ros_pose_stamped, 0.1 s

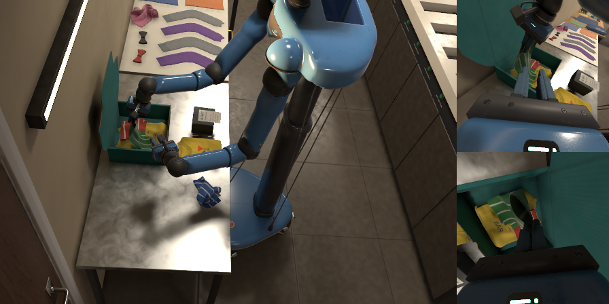R 628 39 204, 32 0 -95, 95 -1 32, 7. L 506 200 274, 44 -83 -34, -88 -47 0, 20. Base. Camera 396 1305 1653, -11 -61 -79, -99 1 13
right_pose: {position: {x: 0.6277, y: 0.0388, z: 0.2042}, orientation: {x: 0.700, y: 0.695, z: 0.116, w: 0.116}}
right_gripper: {position: 0.0068}
left_pose: {position: {x: 0.5059, y: 0.1998, z: 0.2745}, orientation: {x: 0.702, y: -0.423, z: 0.490, w: 0.297}}
left_gripper: {position: 0.0201}
base: {forward: 0.0000, left: 0.0000, turn_left: 0.000}

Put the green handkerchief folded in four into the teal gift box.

right_pose: {position: {x: 0.6407, y: 0.0393, z: 0.1928}, orientation: {x: 0.699, y: 0.693, z: 0.123, w: 0.122}}
right_gripper: {position: 0.0041}
left_pose: {position: {x: 0.5058, y: 0.1997, z: 0.2746}, orientation: {x: 0.702, y: -0.423, z: 0.490, w: 0.297}}
base: {forward: 0.0000, left: 0.0002, turn_left: 0.000}
